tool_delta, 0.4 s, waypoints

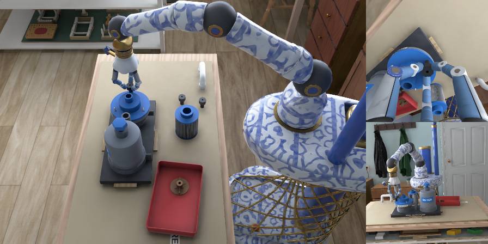R -198 916 902, -1 100 0, 92 1 39, 22, tips 0 -17 146, 16 10 146, -18 9 146. Base. Camera 1874, 0 78 62, 100 0 0

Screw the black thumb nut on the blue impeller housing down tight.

R500501501499500586485t500515492i482491490m522490488 B500500500
